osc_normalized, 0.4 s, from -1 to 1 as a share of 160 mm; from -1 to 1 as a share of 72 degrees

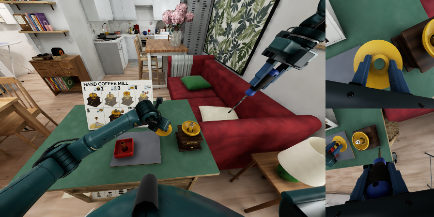R 412 -370 1236, 6 29 -96, -6 -96 -29, 33. L 477 -48 980, 38 -32 -87, -63 -77 1, 32. Base. Head -6 40. Camera 114 -9 1408, 76 -8 -64, -11 -99 0

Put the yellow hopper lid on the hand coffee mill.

[0.000, 0.000, 0.000, 0.000, 0.000, 0.000, 1.00, -0.047, -0.435, 0.325, -0.003, 0.000, -0.071, 0.99, 0.000, 0.000, 0.000, 0.000, 0.000]
